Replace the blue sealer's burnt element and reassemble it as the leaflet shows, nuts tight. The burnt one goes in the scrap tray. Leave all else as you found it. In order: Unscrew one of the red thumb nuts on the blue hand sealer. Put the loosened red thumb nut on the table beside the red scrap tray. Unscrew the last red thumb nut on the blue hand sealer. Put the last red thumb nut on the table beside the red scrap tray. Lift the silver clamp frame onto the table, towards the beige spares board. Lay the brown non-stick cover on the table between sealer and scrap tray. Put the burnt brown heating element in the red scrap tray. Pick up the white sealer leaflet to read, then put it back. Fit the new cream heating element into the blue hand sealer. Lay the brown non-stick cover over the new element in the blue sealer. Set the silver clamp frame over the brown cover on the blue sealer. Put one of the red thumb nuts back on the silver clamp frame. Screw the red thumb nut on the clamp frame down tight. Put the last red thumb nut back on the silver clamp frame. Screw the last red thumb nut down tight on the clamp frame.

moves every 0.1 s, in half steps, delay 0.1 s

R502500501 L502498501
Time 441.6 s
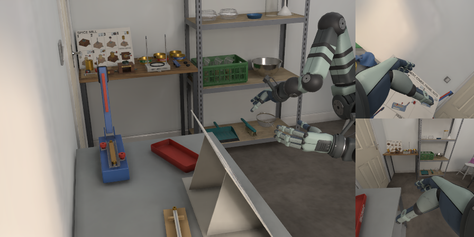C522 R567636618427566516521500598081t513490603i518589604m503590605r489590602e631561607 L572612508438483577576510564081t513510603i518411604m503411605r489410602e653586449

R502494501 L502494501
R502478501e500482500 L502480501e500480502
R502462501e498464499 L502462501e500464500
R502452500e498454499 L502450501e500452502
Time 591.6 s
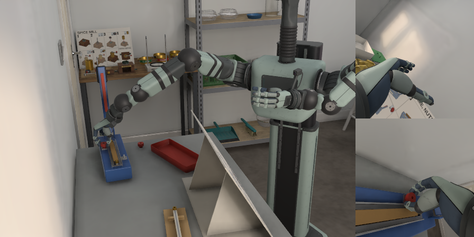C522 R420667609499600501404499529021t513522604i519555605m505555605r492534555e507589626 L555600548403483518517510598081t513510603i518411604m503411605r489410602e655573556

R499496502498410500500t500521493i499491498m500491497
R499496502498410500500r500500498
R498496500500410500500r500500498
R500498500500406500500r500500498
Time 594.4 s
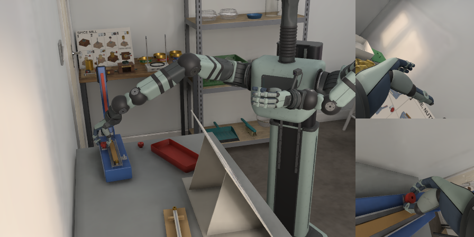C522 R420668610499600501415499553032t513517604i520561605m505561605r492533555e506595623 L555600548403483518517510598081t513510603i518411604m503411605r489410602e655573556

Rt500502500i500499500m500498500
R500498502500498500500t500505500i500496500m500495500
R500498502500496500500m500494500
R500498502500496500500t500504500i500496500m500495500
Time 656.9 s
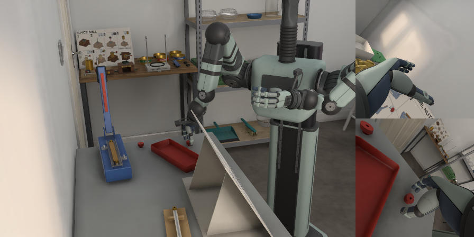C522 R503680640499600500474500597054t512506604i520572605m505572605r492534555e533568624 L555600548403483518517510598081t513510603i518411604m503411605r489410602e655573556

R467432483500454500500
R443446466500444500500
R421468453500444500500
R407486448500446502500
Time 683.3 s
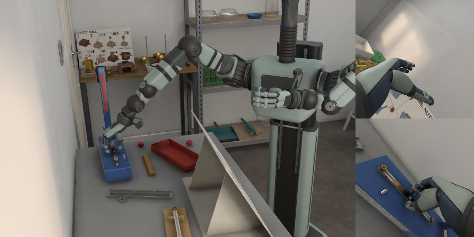C522 R431670599497600500404497473021t513522605i520556606m505556606r492534556e508580632 L555600548403483518517510598081t513510603i518411604m503411605r489410602e655573556

Rt500506500i500493500m500494500
Ri500493500
Rt500506500i500492500m500494500
Rt500505500i500492500m500494500
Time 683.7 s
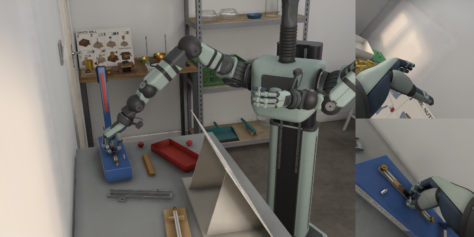C522 R431670599497600500404497473011t513527605i520550606m505551606r492534556e508580632 L555600548403483518517510598081t513510603i518411604m503411605r489410602e655573556

Rt500500499i499498499m500494500
Rt500506498i499495498m500498499r500500499
Rt501511496i498493497m500497497r500500498
Rt501512497r500500497
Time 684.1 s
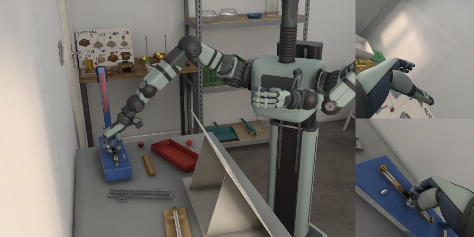C522 R431670599497600500404497473008t513527605i520548606m506548606r492534555e508580632 L555600548403483518517510598081t513510603i518411604m503411605r489410602e655573556

hold
Rm499496498r500500498
Rr500500498
hold
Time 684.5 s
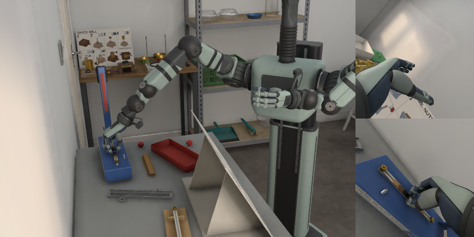C522 R431670599497600500404497473008t513528605i520548606m505548605r492534552e508580632 L555600548403483518517510598081t513510603i518411604m503411605r489410602e655573556

Rr500500498
R502496501
R502494501r500500498
R502492501
R502490501r500501498
hold
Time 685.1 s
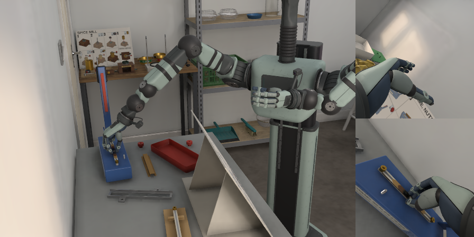C522 R431669599497600500404497473008t513528605i520548606m505548605r492534549e508580632 L555600548403483518517510598081t513510603i518411604m503411605r489410602e655573556

hold
hold
R500496502496500499500r500501499
R500496502491500498500
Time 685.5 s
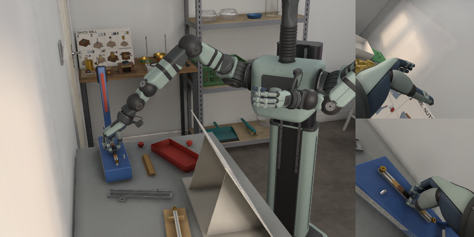C522 R431669599497600500404497473008t513528605i520548606m505548605r492535548e508579632 L555600548403483518517510598081t513510603i518411604m503411605r489410602e655573556

R502494501
R502494501
hold
hold
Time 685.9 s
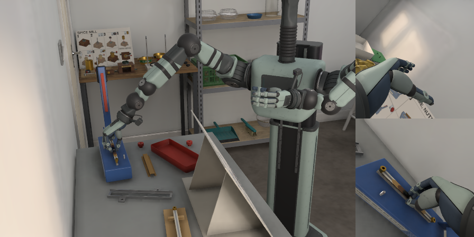C522 R431668599498600496404497473008t513528605i520548606m505548605r492536547e507579634 L555600548403483518517510598081t513510603i518411604m503411605r489410602e655573556

hold
hold
R503494503
R503492503
R502490501
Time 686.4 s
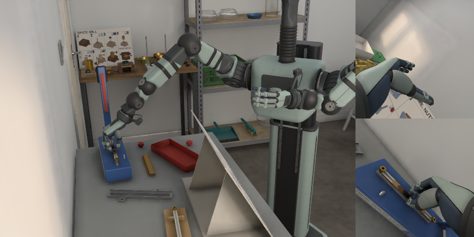C522 R431667599498600496404497473008t513528605i520548606m505548605r492536547e507578634 L555600548403483518517510598081t513510603i518411604m503411605r489410602e655573556

R502490501
R500492502498500500500
hold
hold
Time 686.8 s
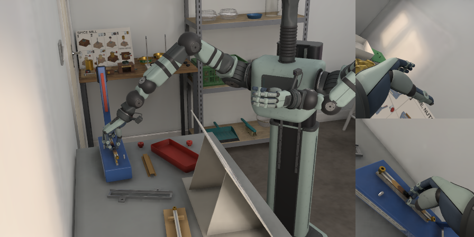C522 R431666599498600495404497473008t512528605i520548606m505548605r492536547e508577635 L555600548403483518517510598081t513510603i518411604m503411605r489410602e655573556

hold
R502494500
R502490500502500500500
R502488500504500501500
R502488501504500501500m500497499
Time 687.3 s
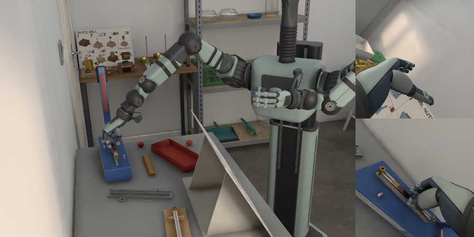C522 R431665599498600496404497473008t512528605i520548606m505548605r492536547e508577635 L555600548403483518517510598081t513510603i518411604m503411605r489410602e655573556

R502490501504500501500
R502492501504500501500
hold
hold
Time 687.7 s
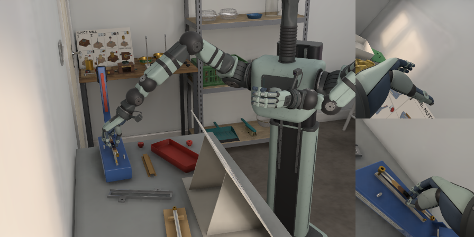C522 R431664599497600499404497473008t512528605i520548606m505549606r492536547e509577634 L555600548403483518517510598081t513510603i518411604m503411605r489410602e655573556

hold
R502494501 L502496501
R502482501e502488491 L502482501e498484499
R502464501e502470491 L502466501e497468497
R502450501e501458496 L503450503e498452500
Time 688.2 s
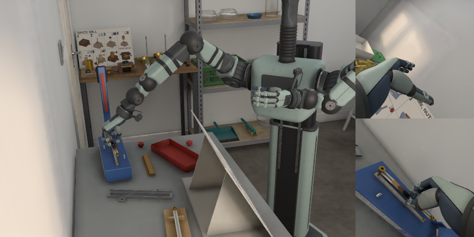C522 R431662599497600499404497473008t512528605i520548606m505549606r492536547e510575633 L555599548403483518517509598081t513510603i518411604m503411605r489410602e655572556

R502444501e500454500 L503446503e500444510
R502446501e500456500 L503446503e500444510
R500452502e498460499 L502454501e499454502
R500458502e498462499 L502458500e498460499
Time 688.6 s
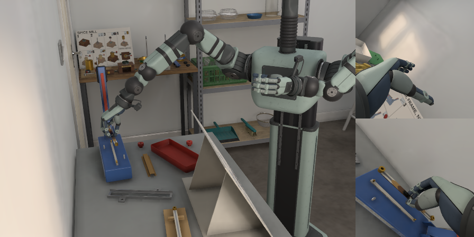C522 R431651599497600499404497473008t512528605i520548606m505549606r492536547e510565633 L555588548403483518517510598081t513510603i518411604m503411605r489410602e656561558

R502466501e497466497 L502466500e493468489
R502480501e495478495 L502480501e492484485
hold
hold
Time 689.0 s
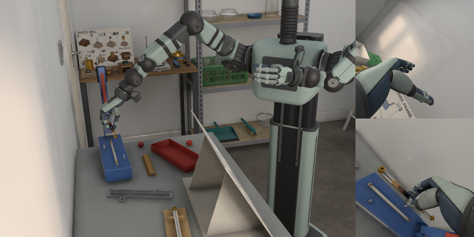C522 R431644599497600499404497473008t512528605i520548606m505549606r492536547e510558633 L555581548403483518517510598081t513510603i518411604m503411605r489410602e655554556

hold
hold
L503498503
B501503498
B503509493
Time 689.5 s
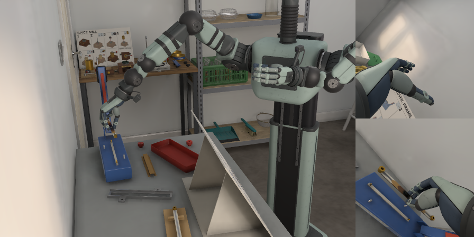C522 R431645599497600499404497473008t512528605i520548606m505549606r492536547e510558633 L555581548403483518517510598081t513510603i518411604m503411605r489410602e655554556

B507517486
B510525478
B514533472
R505496497 B517540466
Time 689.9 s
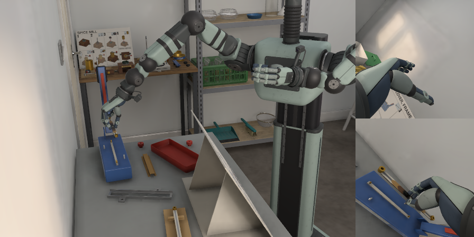C522 R432645601497600499403497477008t512528605i520548606m505549606r492536547e513558631 L554581546404483522521510597081t513510603i518411604m503411605r489410602e655554549

B520546461
B522552456
B524556452
B526560448
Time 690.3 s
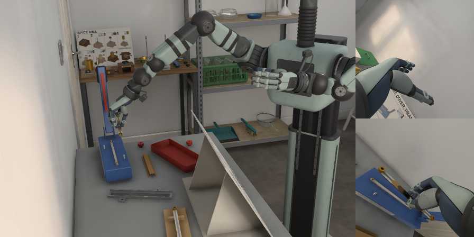C522 R438645603497600500401497488008t512528605i520548606m505549606r492536547e522558625 L554581535407483533531510594081t513510603i518411604m503411605r489410602e654554527

B528563446
B529565444
B529566443
B529566443
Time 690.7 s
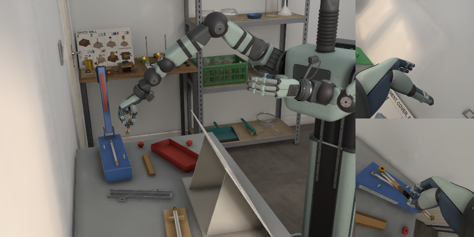C522 R447644607497600500400497504008t512528605i520548606m505549606r492536547e533558615 L550581521413483547546510588081t513510603i518411604m503411605r489410602e648554498

B529565445
B528563446
B526560448
B524556452
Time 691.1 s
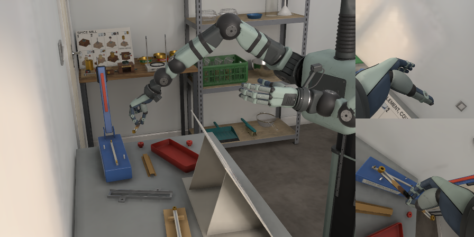C522 R457644608497600501402497520008t512528605i520548606m505549606r492536547e542558603 L545581506422483560560510580081t513510603i518411604m503411605r489410602e637554468

B522551457
B519545462
B516539467
B513532473
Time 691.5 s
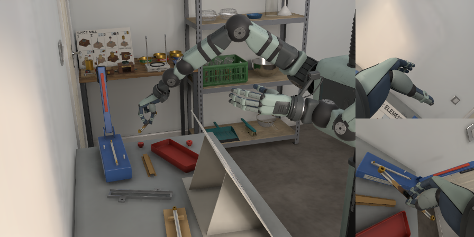C522 R465644608497600501405497533008t512528605i520548606m505549606r492536547e549558592 L538581496431483570570509571081t513510603i518411604m503411605r489410602e625554446

B510524479
B507516486
Rt503511496m500496498 B503508493
hold
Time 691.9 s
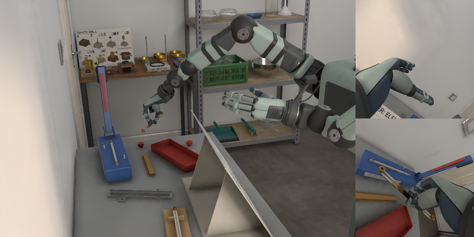C522 R468644608497600501408497539008t512528605i520548606m505549606r492536547e551558587 L535581491435483574574509567081t513510603i518411604m503411605r489410602e618554436

hold
hold
hold
hold
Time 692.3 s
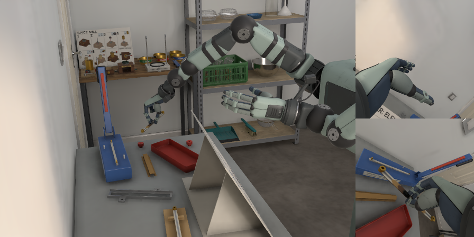C522 R469644609497600501408497539008t513528604i520548606m506549605r492536547e552558586 L535581492436483575574510566081t513510603i518411604m503411605r489410602e618554436

hold
hold
hold
R524524505500472500500
